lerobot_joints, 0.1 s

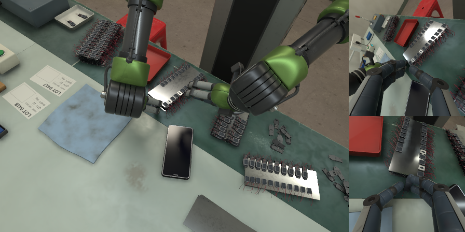R joints -23 15 36 -17 -87 -84, 296 -105 20, -61 17 -77, -9 96 28, 12, tips 0 -15 145, 12 15 146, -12 15 147. L joints -18 -17 89 20 -91 -59, 255 8 121, -11 -79 -60, -47 57 -67, 7, tips 0 13 146, 12 -11 146, -12 -12 146. Torso joints 818. Camera 638 151 621, -49 -25 -84, -56 82 9
{"right_j1.pos": -23.0, "right_j2.pos": 15.0, "right_j3.pos": 36.0, "right_j4.pos": -16.8, "right_j5.pos": -87.4, "right_j6.pos": -84.0, "right_grip.pos": 10, "right_thumb_x.pos": 0.0, "right_thumb_y.pos": -14.8, "right_thumb_z.pos": 145.0, "right_index_x.pos": 11.5, "right_index_y.pos": 14.6, "right_index_z.pos": 146.4, "right_middle_x.pos": -11.5, "right_middle_y.pos": 14.7, "right_middle_z.pos": 146.5, "left_j1.pos": -18.4, "left_j2.pos": -16.6, "left_j3.pos": 89.4, "left_j4.pos": 20.3, "left_j5.pos": -91.0, "left_j6.pos": -59.2, "left_grip.pos": 6, "left_thumb_x.pos": 0.0, "left_thumb_y.pos": 13.0, "left_thumb_z.pos": 145.7, "left_index_x.pos": 11.5, "left_index_y.pos": -11.5, "left_index_z.pos": 146.2, "left_middle_x.pos": -11.5, "left_middle_y.pos": -11.7, "left_middle_z.pos": 146.3, "t1.pos": 817.7}

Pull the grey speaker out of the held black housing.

{"right_j1.pos": -23.0, "right_j2.pos": 15.0, "right_j3.pos": 35.8, "right_j4.pos": -16.6, "right_j5.pos": -86.9, "right_j6.pos": -84.0, "right_grip.pos": 4, "right_thumb_x.pos": 0.0, "right_thumb_y.pos": -11.1, "right_thumb_z.pos": 145.0, "right_index_x.pos": 11.5, "right_index_y.pos": 10.8, "right_index_z.pos": 146.3, "right_middle_x.pos": -11.5, "right_middle_y.pos": 9.8, "right_middle_z.pos": 146.5, "left_j1.pos": -18.4, "left_j2.pos": -16.6, "left_j3.pos": 89.5, "left_j4.pos": 20.3, "left_j5.pos": -91.0, "left_j6.pos": -59.1, "left_grip.pos": 6, "left_thumb_x.pos": 0.0, "left_thumb_y.pos": 13.2, "left_thumb_z.pos": 145.8, "left_index_x.pos": 11.5, "left_index_y.pos": -11.6, "left_index_z.pos": 146.2, "left_middle_x.pos": -11.5, "left_middle_y.pos": -11.4, "left_middle_z.pos": 146.3, "t1.pos": 817.4}
